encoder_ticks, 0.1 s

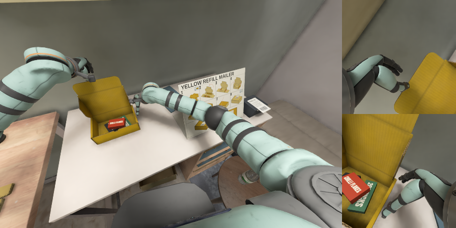R joints 66 16 -54 68 61 -62 74, 585 82 99, -7 40 -91, 98 19 0, 81, tips 13 -10 103, 18 87 105, 3 89 105. L joints 62 56 -36 106 58 -90 74, 609 228 307, 43 9 -90, -90 6 -42, 30, tips 13 -18 105, 18 -61 105, 4 -60 105. Torso joints 310. Base. Head -12 46. Camera 105 -15 576, 63 -15 -76, -21 -98 1
2796,2233,1434,2825,2741,1338,2895,81,13,-10,103,18,87,105,3,89,105,2749,2686,1638,3256,2710,1027,2891,30,13,-18,105,18,-61,105,4,-60,105,310,0,0,2048,1911,2571

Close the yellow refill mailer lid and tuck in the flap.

2798,2221,1431,2814,2732,1341,2899,80,13,-10,103,18,89,104,3,89,105,2748,2686,1639,3256,2711,1027,2890,30,13,-18,105,18,-60,105,4,-60,105,310,0,0,2048,1912,2571
